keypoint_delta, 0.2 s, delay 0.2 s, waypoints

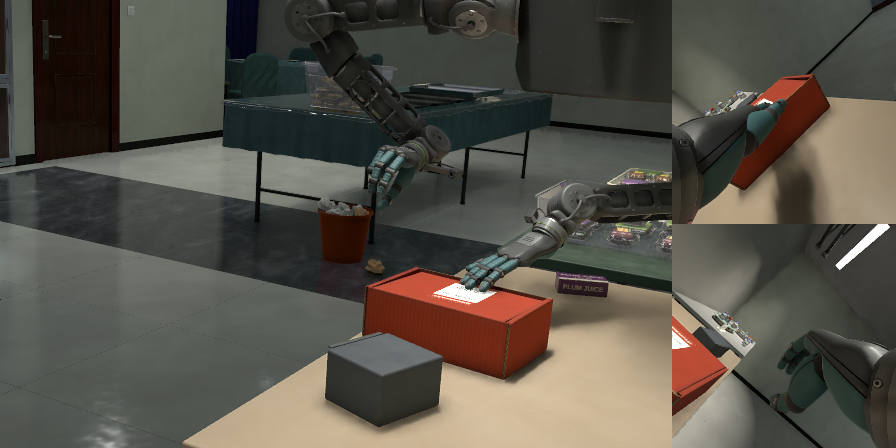R 100 306 1560, -45 71 -54, -25 -68 -69, 40, tips 15 19 124, 24 74 125, 7 74 125, -10 40 66. L 325 467 1471, -18 97 -13, 77 23 59, 32, tips 55 -104 74, 27 -145 95, 4 -157 97, -18 -146 94. Base. Camera 1312, 1 23 97, 100 -6 0

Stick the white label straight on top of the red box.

R502500501499503503497497498t500499500i500500500m500500500r500501499 L496497496502497500532512524i501510511m502521520r500508510 B500500500
